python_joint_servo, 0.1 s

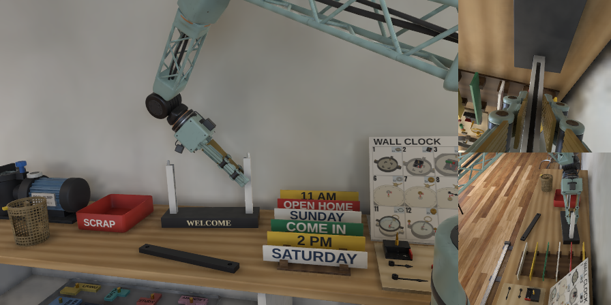R joints 37 61 74 -30 79 149, 565 -614 151, -67 -11 -73, 16 -99 0, 21. Torso joints 219. Camera 258 482 463, 29 -94 -20, -96 -29 -5
arm.servo_j([0.649, 1.070, 1.286, -0.524, 1.382, 2.597])
arm.gripper.move(0.021)
torso.move(0.219)

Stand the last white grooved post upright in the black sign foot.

arm.servo_j([0.649, 1.075, 1.286, -0.523, 1.377, 2.598])
arm.gripper.move(0.000)
